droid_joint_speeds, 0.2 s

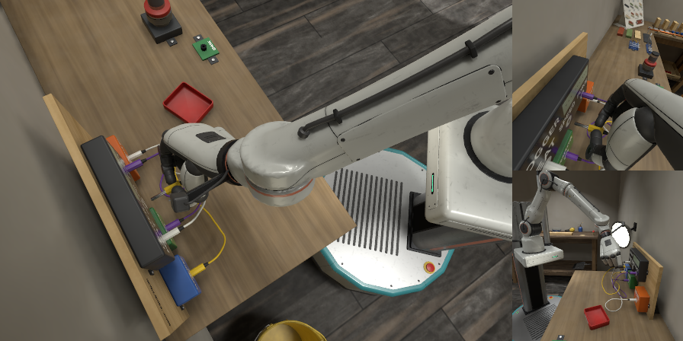R joints -28 29 101 -63 37 117, 710 256 144, 24 34 -91, 66 -74 -10, 0, tips 26 52 154, 26 80 157, 9 65 88, -14 61 79, -31 60 72. Torso joints 529. Base. Camera 574 399 745, -1 -34 -94, -97 -21 9

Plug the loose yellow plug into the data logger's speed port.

[-0.03, 0.11, -0.17, 0.05, 0.11, -0.01, 1.00, 0.000, 0.000, 0.000, -0.001, -0.006, -0.002, 0.000, 0.000, 0.000, 0.000, 0.000, 0.000, 0.000, 0.000, 0.000, 0.000, 0.000, 0.000, 0.00]
